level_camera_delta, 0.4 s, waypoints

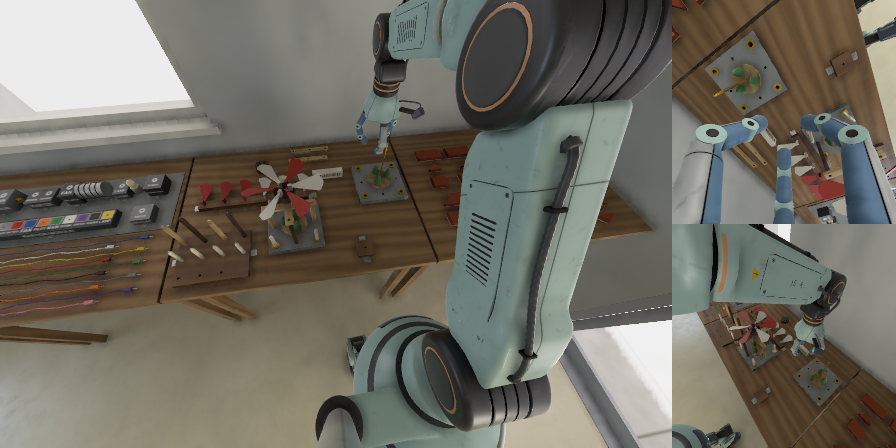R 115 440 538, 0 100 2, -80 1 -60, 44, tips 0 -30 146, 26 15 147, -26 15 147. Base. Camera 751, 0 86 51, 100 0 0

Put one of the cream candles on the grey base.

R500504498499500500499t500500500i500499500m500500500
